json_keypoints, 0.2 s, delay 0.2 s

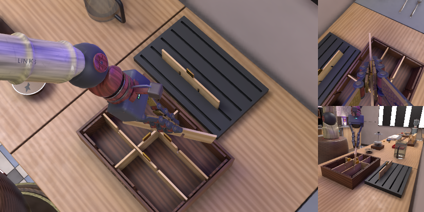R 477 -392 193, 19 -53 -83, -94 -33 0, 4. Base. Camera 180 -572 1148, 31 22 -92, 52 -86 -3
{"arm": {"points": [454.5, -327.8, 292.3, 488.2, -387.8, 193.2, 465.6, -395.7, 193.3]}, "base": [0.0, 0.0, 0.000]}

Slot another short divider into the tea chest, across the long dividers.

{"arm": {"points": [399.4, -350.5, 281.4, 457.7, -394.8, 185.8, 443.5, -408.9, 185.8]}}
